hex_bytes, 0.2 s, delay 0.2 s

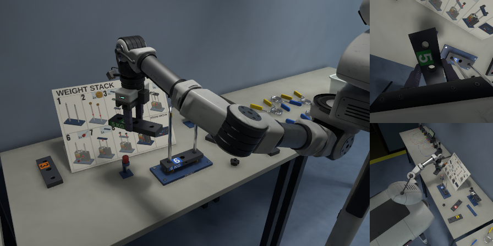R -136 414 725, -2 100 0, 37 1 93, 50. Base. Camera 652, 2 49 87, 100 -4 0

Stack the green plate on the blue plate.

5F98856DB8008014F0A2E800800800
